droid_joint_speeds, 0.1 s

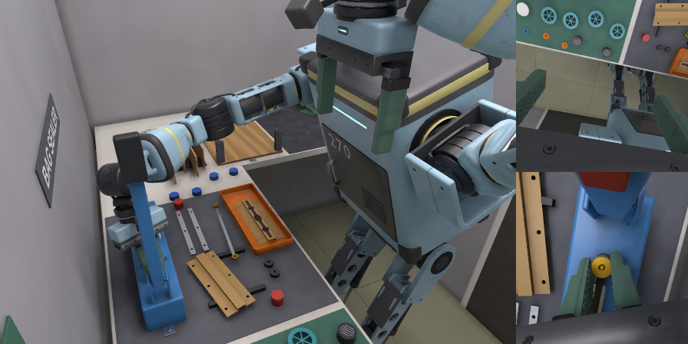R joints 97 4 -79 47 93 -82 -73, 592 3 928, -13 31 -94, 92 40 1, 18. L joints 170 52 -105 100 134 -116 54, 336 290 1344, 0 0 -100, 0 -100 0, 110. Torso joints 465. Base. Camera 592 634 1529, -31 -79 -53, -93 37 -1

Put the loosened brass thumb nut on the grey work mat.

[0.01, -0.10, 0.01, -0.21, 0.02, -0.03, -0.17, 1.00, -0.03, -0.02, -0.01, -0.03, -0.02, 0.00, -0.03, 0.00, -0.001, 0.000, 0.000, 0.00]
